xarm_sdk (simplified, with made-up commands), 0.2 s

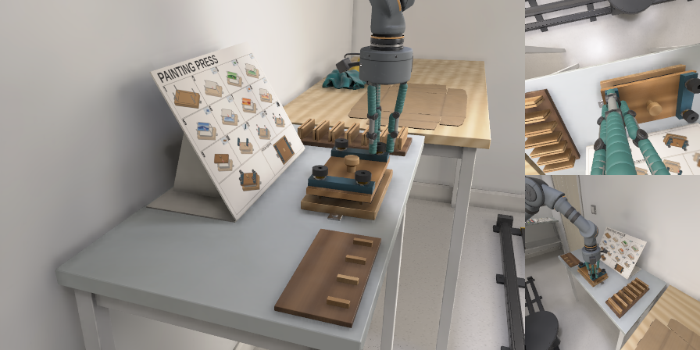R 522 -291 78, 0 0 -100, -51 86 0, 27. Base. Camera 386 721 416, 34 -86 -37, -93 -36 -2
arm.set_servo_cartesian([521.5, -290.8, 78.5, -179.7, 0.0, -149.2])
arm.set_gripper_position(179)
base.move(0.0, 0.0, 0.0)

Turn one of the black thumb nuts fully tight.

arm.set_servo_cartesian([521.6, -291.1, 78.5, -179.8, 0.0, -143.3])
arm.set_gripper_position(3)
base.move(0.0, -0.2, 0.0)
